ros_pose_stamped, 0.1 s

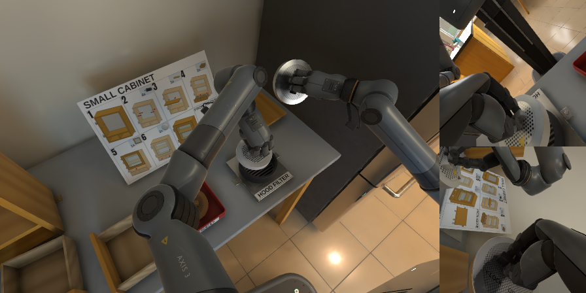R 637 -201 237, 84 3 -55, 24 87 42, 7, tips 17 35 123, 25 59 125, 6 58 125, -13 57 121. L 529 -9 146, 7 -16 -98, 97 22 4, 6, tips 17 -35 123, 24 -57 125, 6 -57 125, -13 -54 120. Base. Camera 194 233 745, 53 -21 -82, -38 -92 -1
right_pose: {position: {x: 0.6374, y: -0.2006, z: 0.2370}, orientation: {x: 0.214, y: 0.853, z: 0.133, w: 0.457}}
right_gripper: {position: 0.0068}
right_thumb: {thumb_x: 0.0169, thumb_y: 0.0350, thumb_z: 0.1228}
right_index: {index_x: 0.0246, index_y: 0.0589, index_z: 0.1246}
right_middle: {middle_x: 0.0056, middle_y: 0.0578, middle_z: 0.1248}
right_ring: {ring_x: -0.0135, ring_y: 0.0570, ring_z: 0.1206}
left_pose: {position: {x: 0.5293, y: -0.0085, z: 0.1455}, orientation: {x: 0.623, y: 0.777, z: -0.038, w: 0.079}}
left_gripper: {position: 0.0058}
left_thumb: {thumb_x: 0.0170, thumb_y: -0.0347, thumb_z: 0.1232}
left_index: {index_x: 0.0243, index_y: -0.0567, index_z: 0.1250}
left_middle: {middle_x: 0.0056, middle_y: -0.0574, middle_z: 0.1247}
left_ring: {ring_x: -0.0132, ring_y: -0.0541, ring_z: 0.1200}
base: {forward: 0.0000, left: 0.0000, turn_left: 0.000}

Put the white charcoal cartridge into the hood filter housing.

right_pose: {position: {x: 0.6368, y: -0.2003, z: 0.2376}, orientation: {x: 0.213, y: 0.853, z: 0.134, w: 0.457}}
right_gripper: {position: 0.0000}
right_thumb: {thumb_x: 0.0226, thumb_y: 0.0790, thumb_z: 0.0959}
right_index: {index_x: 0.0216, index_y: 0.0288, index_z: 0.1083}
right_middle: {middle_x: 0.0056, middle_y: 0.0397, middle_z: 0.1140}
right_ring: {ring_x: -0.0134, ring_y: 0.0514, ring_z: 0.1185}
left_pose: {position: {x: 0.5306, y: -0.0286, z: 0.1212}, orientation: {x: 0.650, y: 0.756, z: -0.046, w: 0.057}}
left_gripper: {position: 0.0000}
left_thumb: {thumb_x: 0.0218, thumb_y: -0.0651, thumb_z: 0.1092}
left_index: {index_x: 0.0224, index_y: -0.0361, index_z: 0.1155}
left_middle: {middle_x: 0.0056, middle_y: -0.0466, middle_z: 0.1189}
left_ring: {ring_x: -0.0135, ring_y: -0.0534, ring_z: 0.1194}
